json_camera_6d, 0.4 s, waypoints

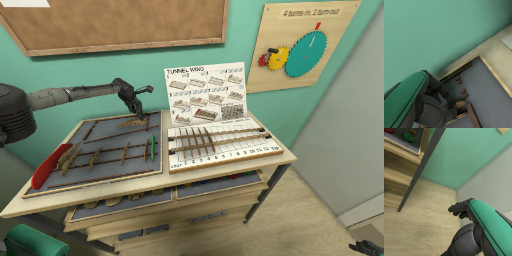R 502 413 361, 4 78 63, 26 -62 74, 96, tips 15 -12 123, 21 106 124, 4 106 125, -13 107 122, -28 104 102. L -283 -60 715, 6 84 54, 27 51 -82, 4, tips 15 -33 125, 16 -60 126, 6 -43 74, -10 -40 66, -22 -39 59. Base. Head 15 30. Camera 1280, -4 -78 -63
{"right": {"position": [0.502, 0.413, 0.361], "rotation": [-0.964, -0.133, 0.231, 0.263, -0.617, 0.742], "gripper": 0.096, "thumb": [0.015, -0.012, 0.123], "index": [0.021, 0.106, 0.124], "middle": [0.004, 0.106, 0.125], "ring": [-0.013, 0.107, 0.122], "little": [-0.028, 0.104, 0.102]}, "left": {"position": [-0.283, -0.060, 0.715], "rotation": [0.962, -0.191, 0.195, 0.268, 0.513, -0.816], "gripper": 0.004, "thumb": [0.015, -0.033, 0.125], "index": [0.016, -0.060, 0.126], "middle": [0.006, -0.043, 0.074], "ring": [-0.010, -0.040, 0.066], "little": [-0.022, -0.039, 0.059]}, "base": [0.000, 0.000, 0.000], "head": [0.270, 0.531]}

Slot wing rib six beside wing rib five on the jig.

{"right": {"position": [0.502, 0.414, 0.362], "rotation": [-0.964, -0.135, 0.230, 0.263, -0.615, 0.743], "gripper": 0.096, "thumb": [0.015, -0.012, 0.123], "index": [0.021, 0.106, 0.124], "middle": [0.004, 0.106, 0.125], "ring": [-0.013, 0.107, 0.122], "little": [-0.028, 0.104, 0.102]}, "left": {"position": [-0.283, -0.060, 0.716], "rotation": [0.960, -0.196, 0.202, 0.275, 0.506, -0.817], "gripper": 0.000, "thumb": [0.015, -0.039, 0.125], "index": [0.016, -0.055, 0.126], "middle": [0.006, -0.043, 0.074], "ring": [-0.010, -0.040, 0.065], "little": [-0.021, -0.039, 0.059]}, "base": [0.000, 0.000, 0.000], "head": [0.262, 0.529]}
